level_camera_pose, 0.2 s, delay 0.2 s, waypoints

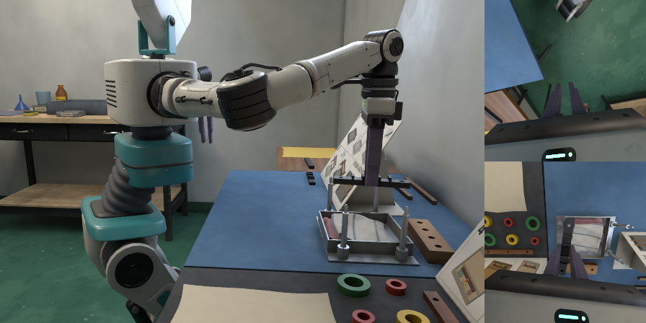R 267 205 737, 0 100 1, 23 -1 97, 21. L -141 250 1471, 4 97 24, -98 0 18, 19. Base. Camera 1180, 0 23 97, 100 0 0
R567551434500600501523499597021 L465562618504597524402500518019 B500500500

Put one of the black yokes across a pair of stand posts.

R569559429500600500510500599000 L465563618
